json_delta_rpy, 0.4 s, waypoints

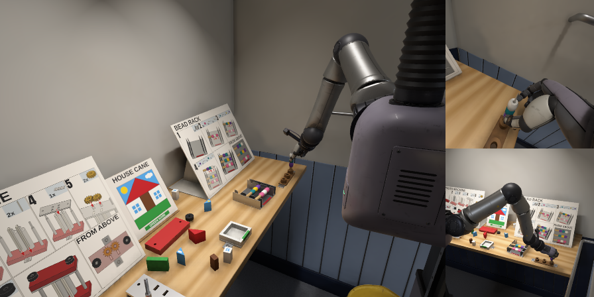R 312 -558 81, 48 -10 -87, -17 -98 1, 20, tips 13 16 104, 12 62 105, 6 36 61, -8 34 55. Base. Camera 148 480 522, 40 -84 -36, -91 -42 -2

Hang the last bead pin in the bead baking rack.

{"arm": {"position": {"x": -8.7, "y": 5.4, "z": -28.2}, "rotation": {"roll": -5.6, "pitch": -29.3, "yaw": -2.2}, "thumb": {"thumb_x": -0.2, "thumb_y": 0.2, "thumb_z": 0.0}, "index": {"index_x": 0.1, "index_y": 0.6, "index_z": 0.2}, "middle": {"middle_x": 0.0, "middle_y": -0.1, "middle_z": 1.3}, "ring": {"ring_x": 0.0, "ring_y": -0.4, "ring_z": -0.2}}}
